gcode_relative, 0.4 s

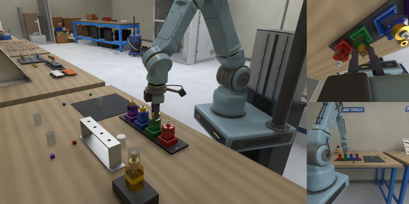R 452 138 95, 0 0 -100, 5 -100 0, 22. Base. Camera 637 818 448, -23 -89 -40, -97 24 2

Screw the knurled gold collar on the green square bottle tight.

G91 G1 X8.4 Y-3.4 Z-0.3 A0.0 B-0.4 C-51.5 S12.6
